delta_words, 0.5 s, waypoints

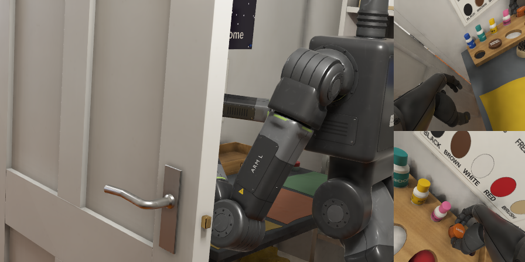R -55 490 1924, -1 100 1, -83 -2 56, 31, tips 15 23 125, 24 69 125, 6 70 125, -11 43 56, -22 42 51. L -90 437 1460, 0 100 0, 85 0 -53, 57, tips 15 -11 124, 24 -83 125, 6 -83 126, -10 -40 66, -21 -39 60. Base. Camera 537, 2 20 98, 100 -8 0

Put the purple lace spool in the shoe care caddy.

R up 1 away 1 tipleft 1 open 21t500490500i500511501m500510500r500498508l501498506 L right 1 tipaway 0 open 1t500500500i500501500m500500500r500500500l500500500 B500500500
